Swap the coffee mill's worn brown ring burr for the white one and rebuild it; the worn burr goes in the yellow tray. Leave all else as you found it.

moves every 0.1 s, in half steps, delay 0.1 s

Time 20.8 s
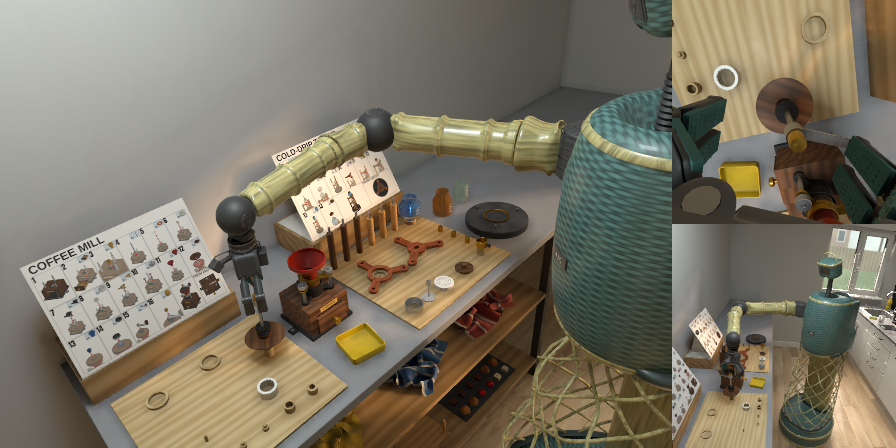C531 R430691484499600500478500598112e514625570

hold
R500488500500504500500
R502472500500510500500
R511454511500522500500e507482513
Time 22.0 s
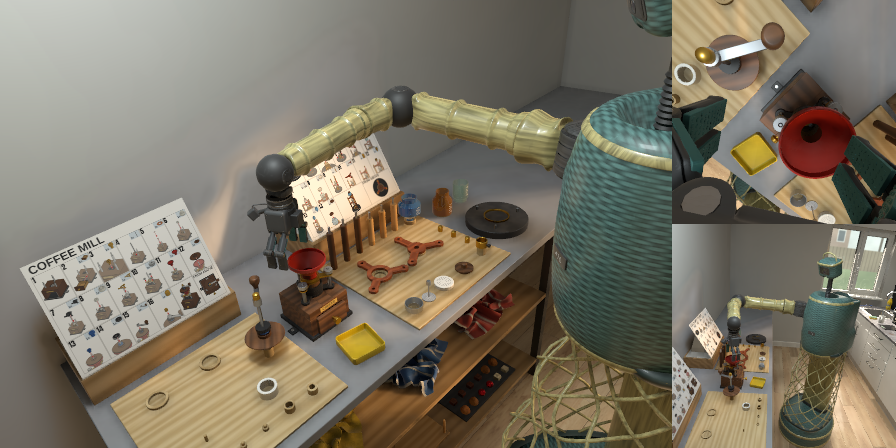C531 R453679511499600500537500593111e534620597

R537514544500528498500
R521514524500522498500
hold
hold
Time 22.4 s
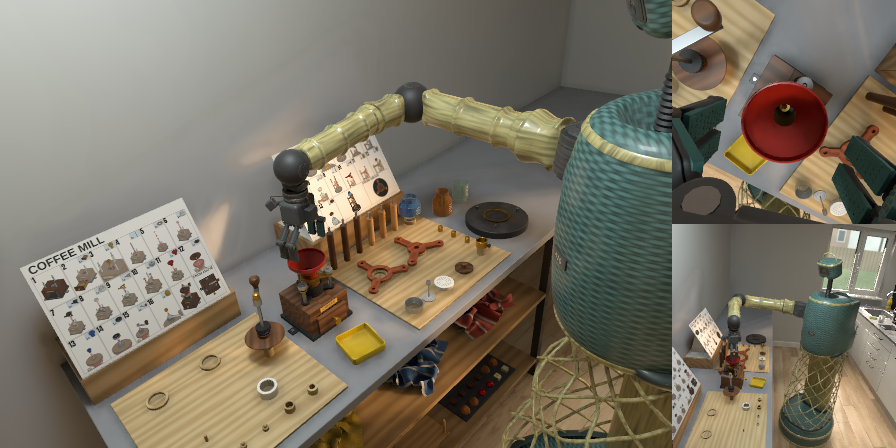C531 R460682519499600500553500585111e543621606

hold
R500516500
R500532500
R500542500e496520496
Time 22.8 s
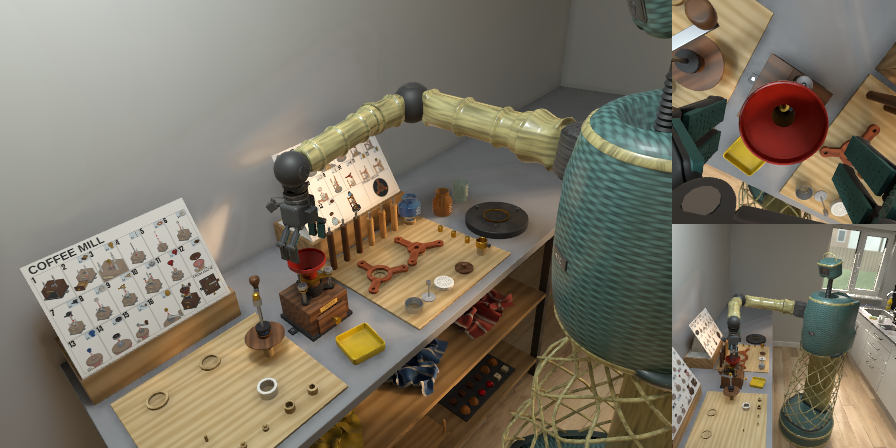C531 R460684519500600500553500585111e544621606

R500542498e496522498
R500536498
R500524498
R502516498
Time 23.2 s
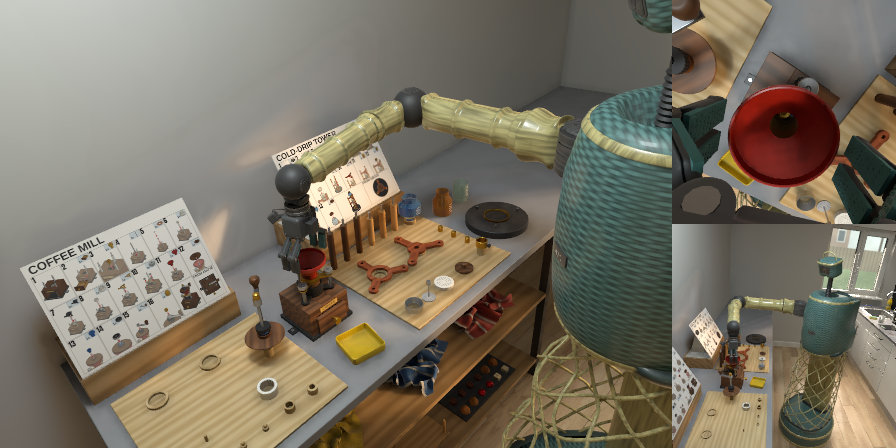C531 R460692519500600500553500585111e543625606

hold
hold
hold
R502498500500500500486
hold
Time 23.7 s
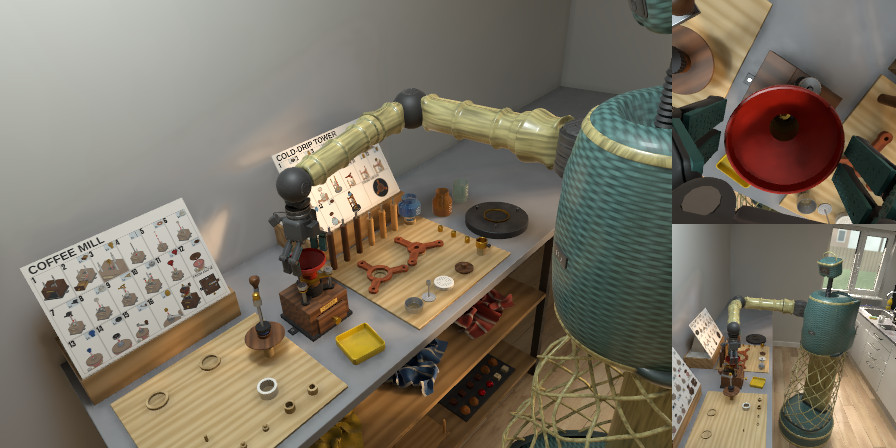C531 R460693519500600500553500585111e543626606

hold
hold
R500490498
R500472498
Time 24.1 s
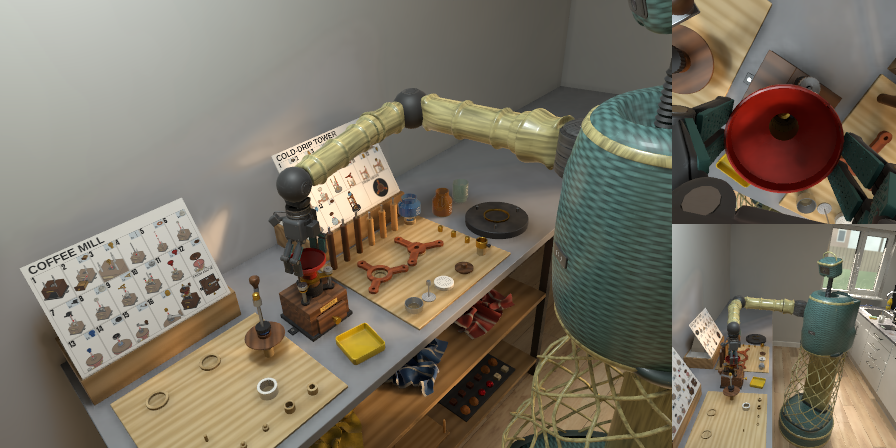C531 R460693519500600500553500585102e543626606

R493454507500508500500
R480440520500522500500e504480504
R460448542500532500500e504486504
R437474569500536500500e500496500
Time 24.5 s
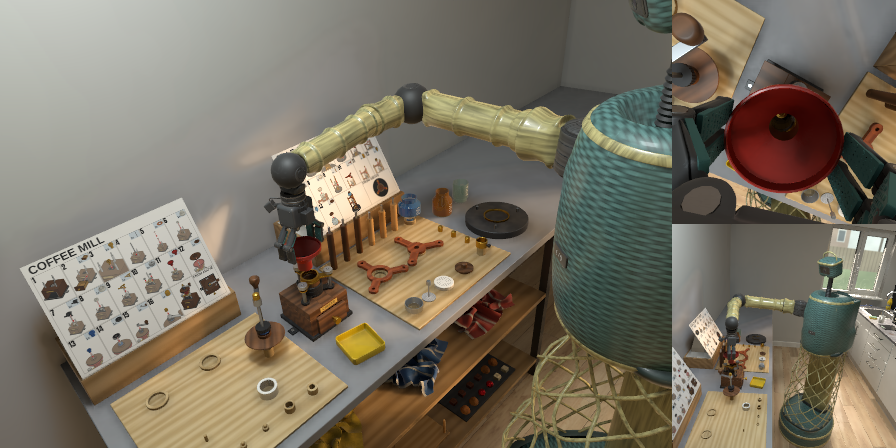C531 R457683522500600500562500578102e543622606

R424496582500538500500e496502496
R421500587502538500500e493500493
R423504585502538502500e489500489
R424514582502540502500e484508486
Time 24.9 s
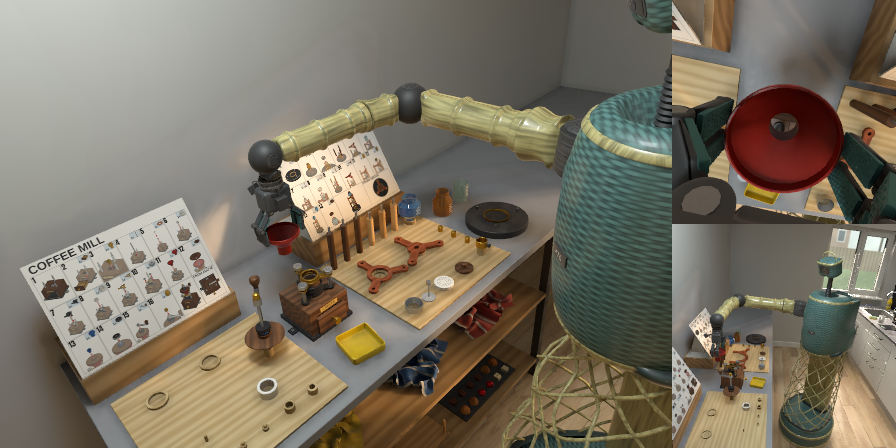C531 R441682540501600500581499558102e542621605

R433540569502542502500e480514482
R453580549502546502500e487530487
R473604527502544504500e493540493
R491614509500540504500e498544496
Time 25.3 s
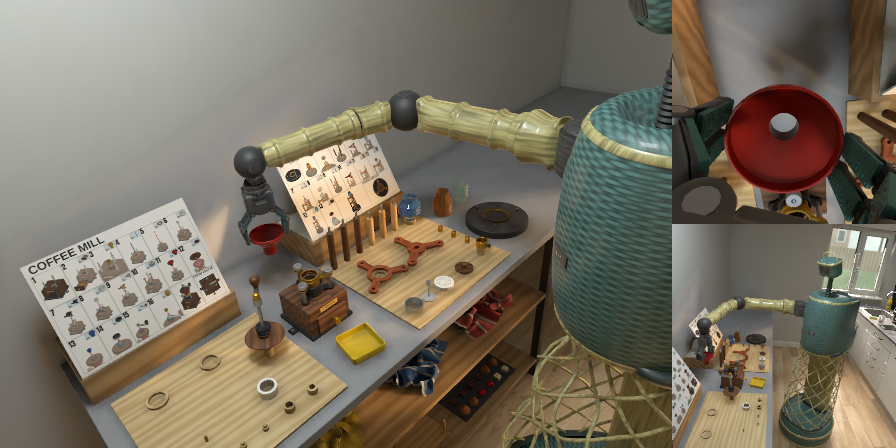C531 R429694554501600500596499529102e538625602

R500614500500536502500e493546493
R502608498500534502500e495546492
R502592498500526502500
R502566498500518502500
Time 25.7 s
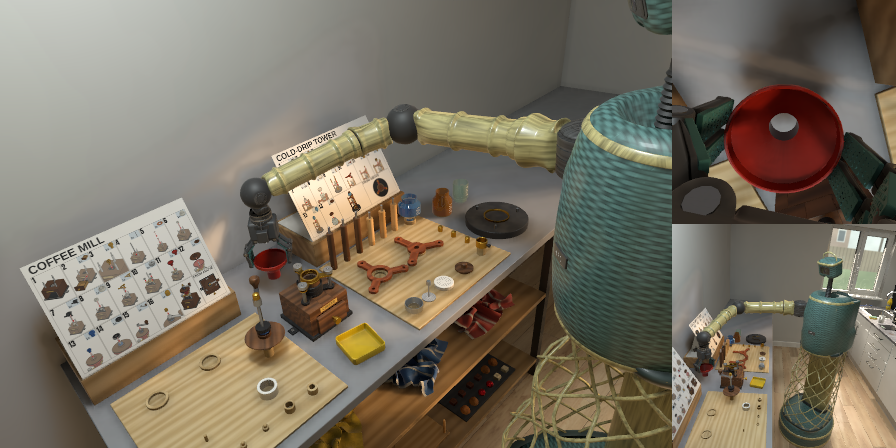C531 R428717555501600500600499503102e537635600

R502544498500512500500
R502528496
R502516498
R500506500
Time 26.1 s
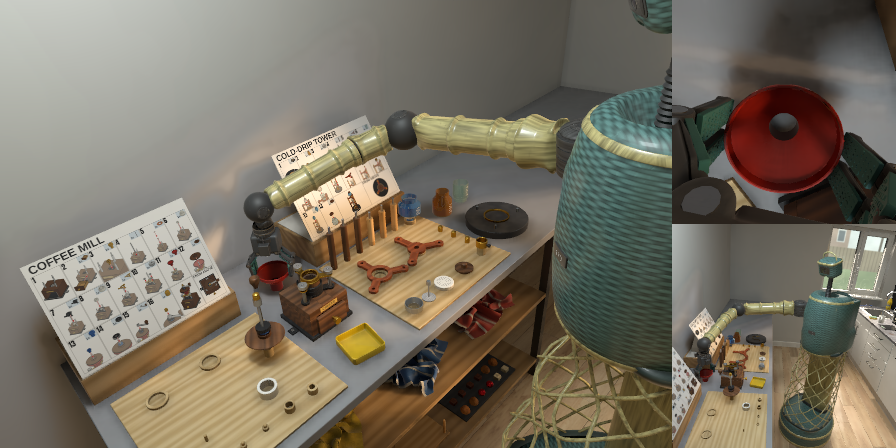C531 R428727554500600500600500495102e536639598

R500500500
hold
hold
R502498498500500502510
hold
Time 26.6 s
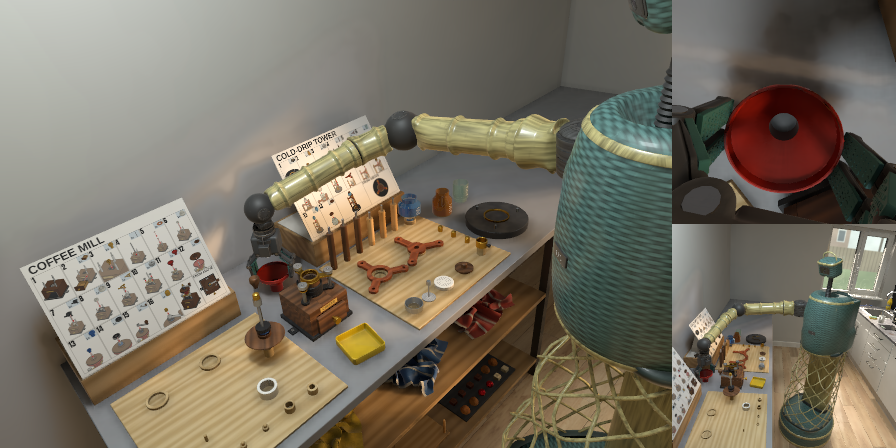C531 R428727555500600500600500496102e536639598

hold
hold
R500490498
R500474500500502500500e502494504
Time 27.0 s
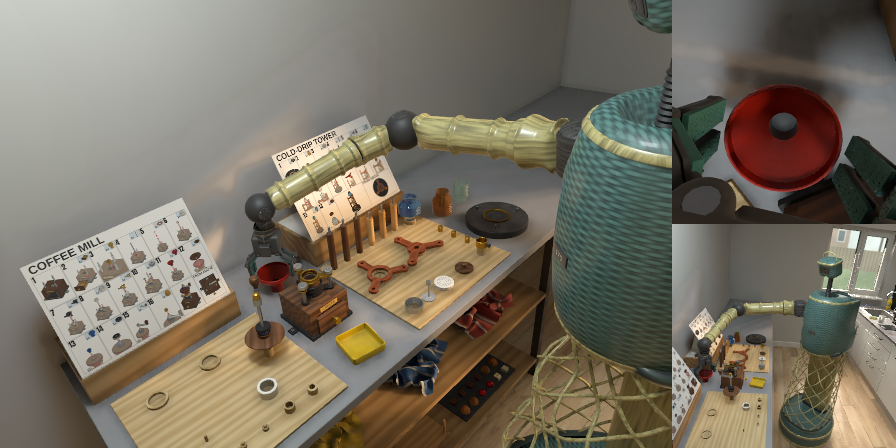C531 R428727555499600500600501496112e536639599

R500448500500506500500e503486506
R502422498500508500500e503472508
R503402494500510500500e505460510
R509394489502514498500e505458508
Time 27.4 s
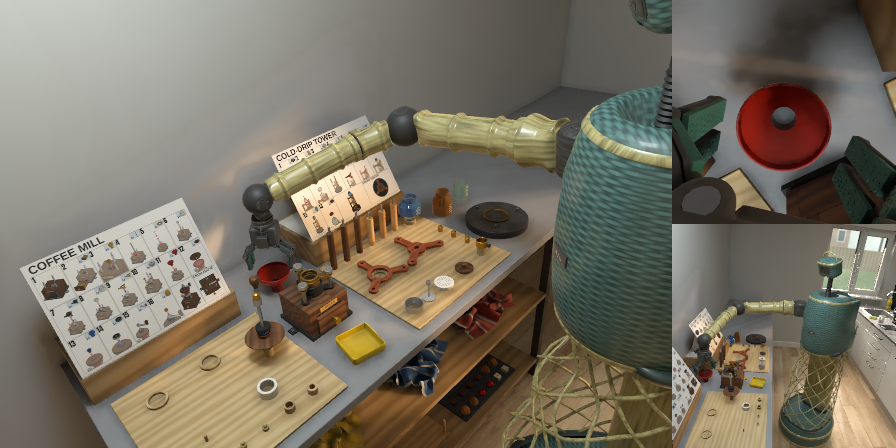C531 R428717555499600500600501492112e537635600

R520396478502516498500
R536406462500516500500
R552430444500516500500e520472518
R565454429500514498500e513488513
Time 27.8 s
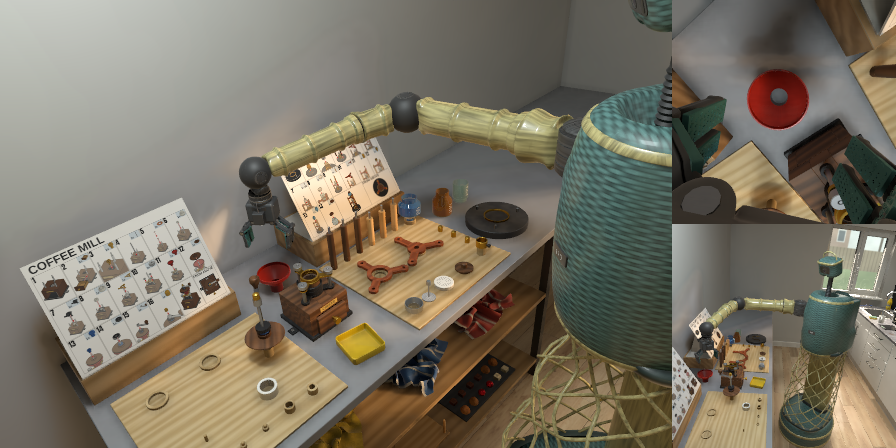C531 R432695550499600501598501481112e540626603

R568478424500514498500e511498511
R565490427500512498500
R556502440498508498500
R538502458498506498500
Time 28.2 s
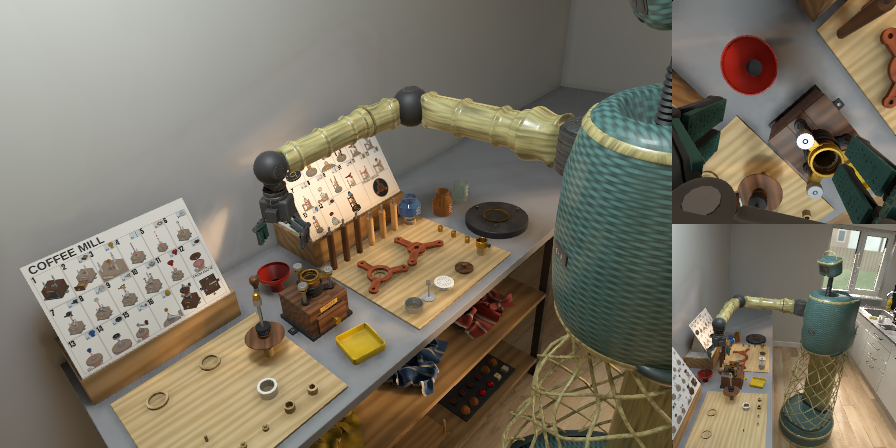C531 R446688535499600501596501471112e543624606

R522502476
hold
hold
R500500498500500500500
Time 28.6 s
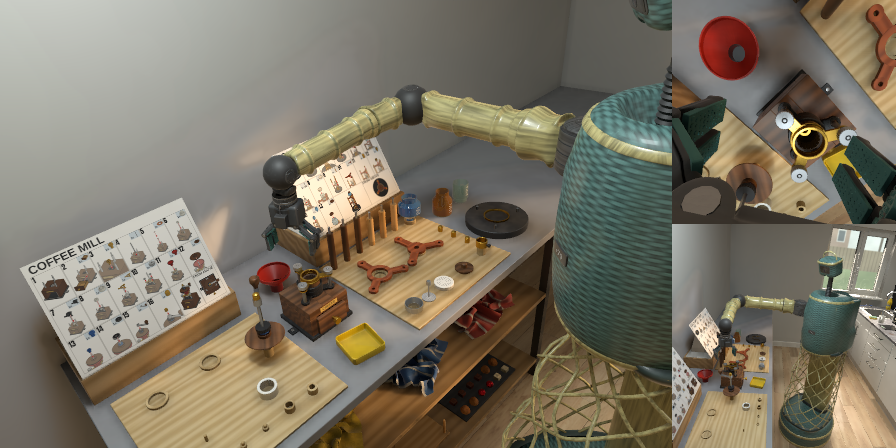C531 R451689529500600500595500468112e543623606

hold
hold
hold
R502514500500500500460e500516500
R502530500500500500460e498522498
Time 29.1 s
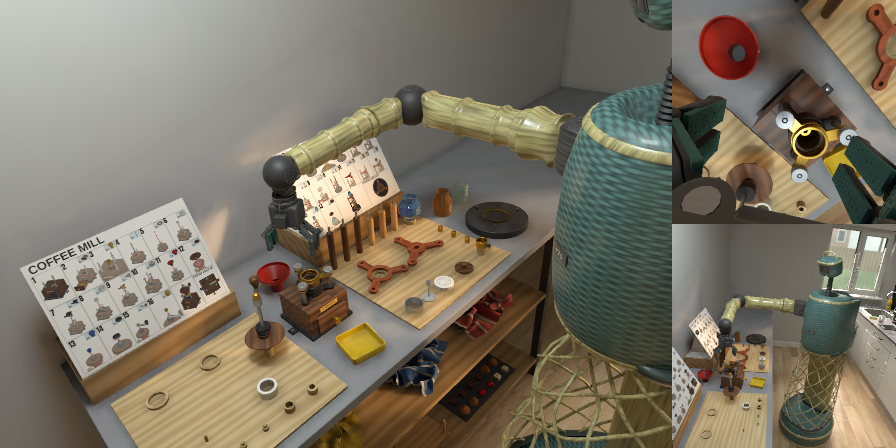C531 R451689529500600500595500468112e543623606

R502542500500500500460e500522502
R500540498500500500460
R502534498500500500461
R502524498
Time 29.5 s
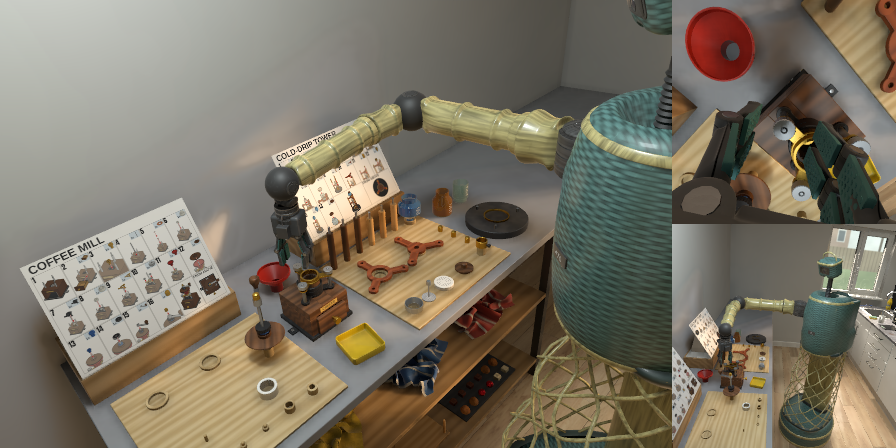C531 R451698529500600500595500468045e543627606

R500512500
hold
hold
R502498498
hold
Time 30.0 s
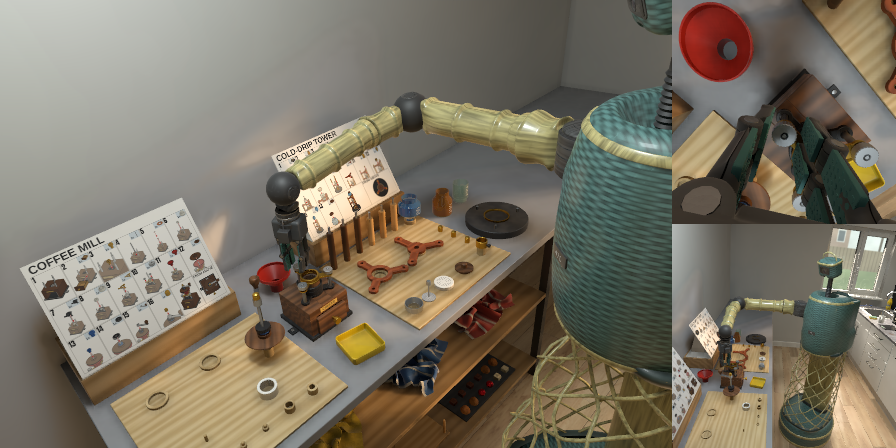C531 R451700529500600500595500468031e543628606

hold
R500500500500500500488
hold
hold
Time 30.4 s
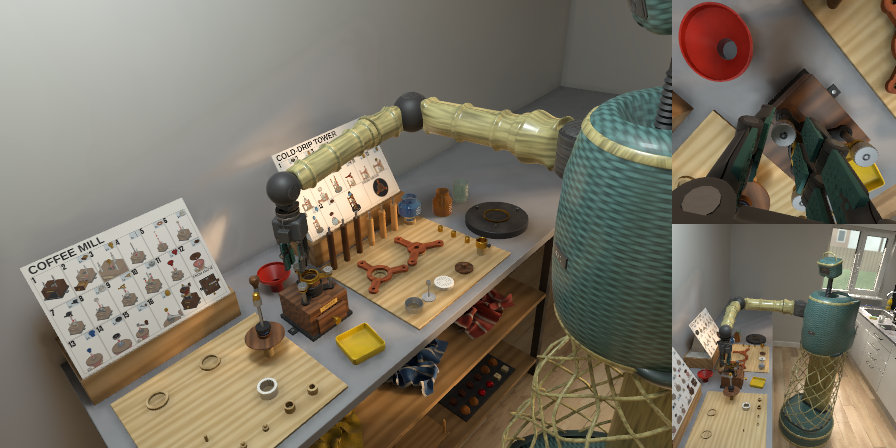C531 R451700529500600500595500468030e543628606

hold
R500498498500476500500
R500498498500436500495e500500500
R502498498502406500500e500502500
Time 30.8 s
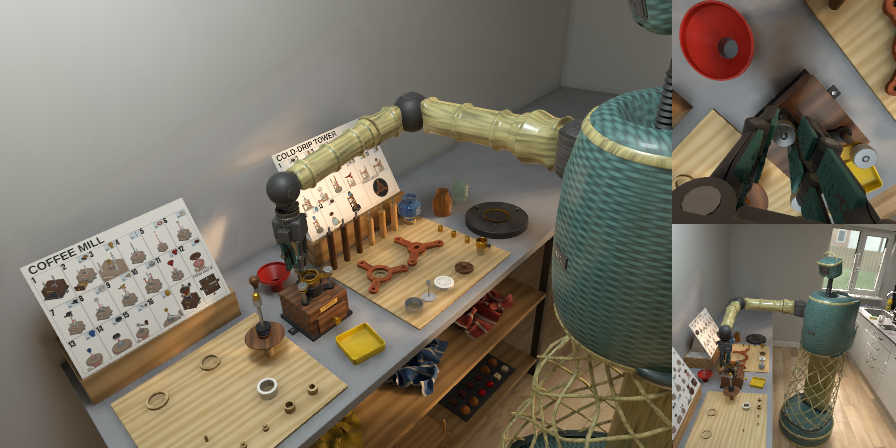C531 R451700529500600500597500475023e543628606

R502498498502398500500
R500498498500396498500
R500498498500396498500
R502498498502396498500
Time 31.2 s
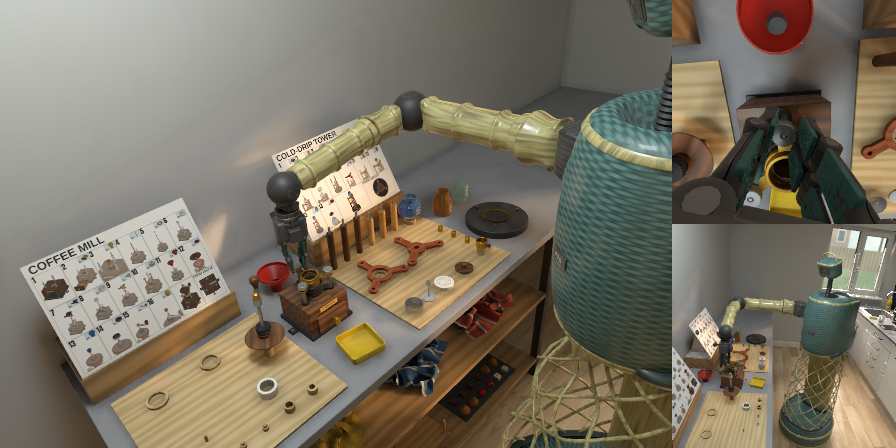C531 R451700529500600500589500545023e543627606

R502498498502398500500
R502498498502396500500
R502498500502396498500e500528504
R502498498502396498500
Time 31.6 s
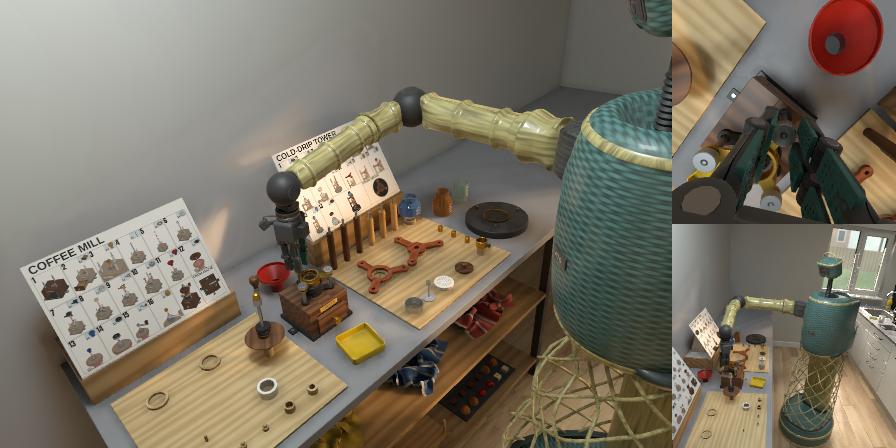C531 R451700529500600500532500595023e543624606

R502498500500398498500e500512502
R500498498500396500500
R500498498500396500500e500502502
R500498498500396498500
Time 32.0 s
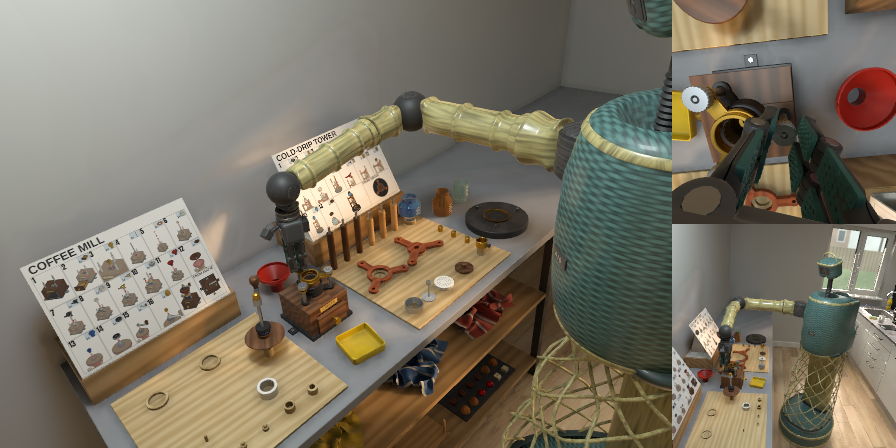C531 R451700529500600500457500590023e543627606

R502498500502398498500e498502500
R502498500502396500500
R502498500500396500500e500502502
R500498500500396500500
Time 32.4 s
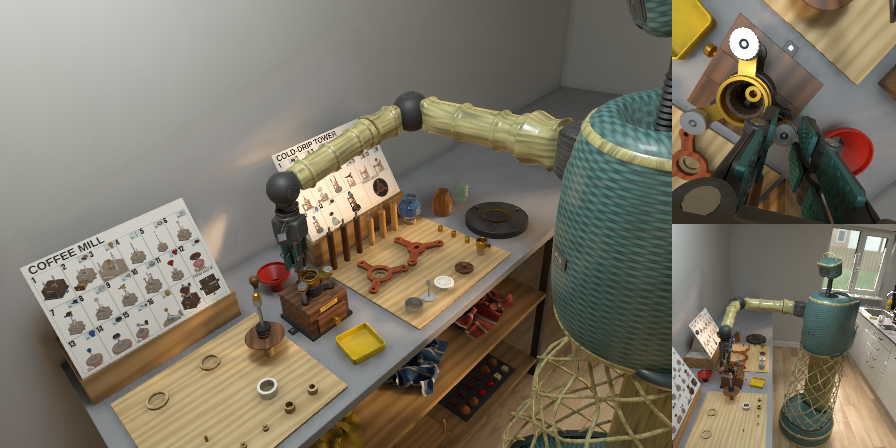C531 R451700529500600500406500534023e543627606

R500498498500396498500e498502500
R500498498502396498500
R500498498502396500500e498500500
R502498500500398500500
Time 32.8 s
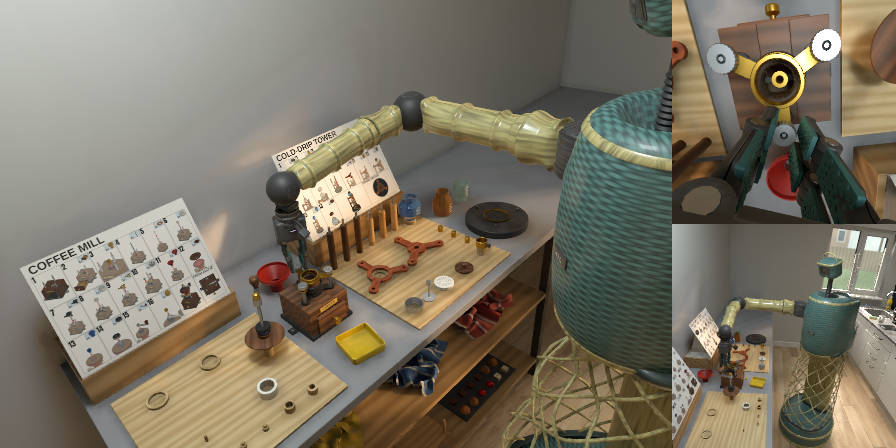C531 R451700529500600500409500459023e543627606

R502498500500396498500e500502502
R500498500500396498500
R500498498500396498500e498502500
R500498498502396500500
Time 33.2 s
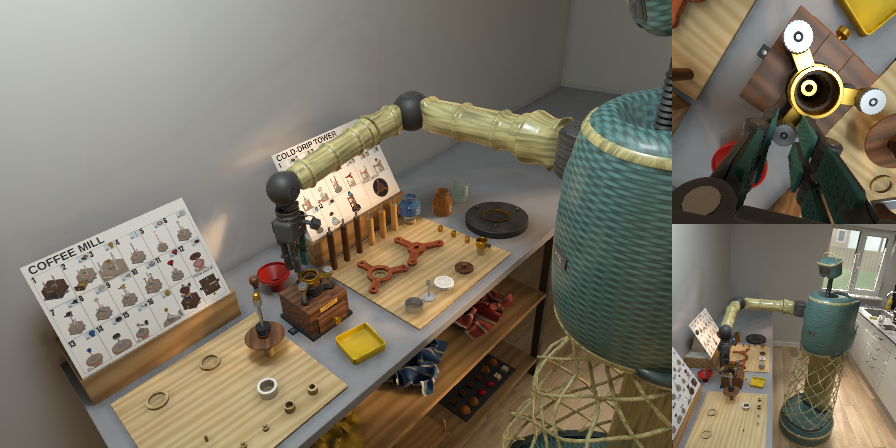C531 R451700529500600500464500407023e543627606

R502498498502400500500e500500502
R502498500500436500500
R500498500500476500500
hold
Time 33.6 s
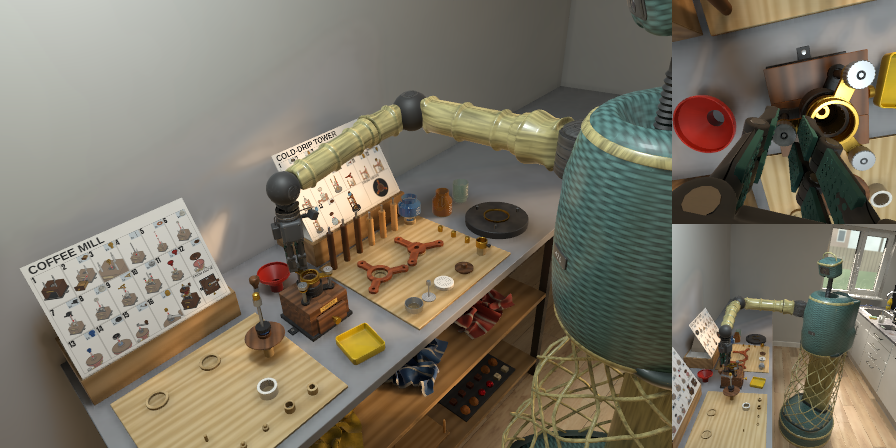C531 R451700529500600500528500404023e543627606

hold
R500498498500512500510
R500498498500528500508
R502498500500558500500e500502502
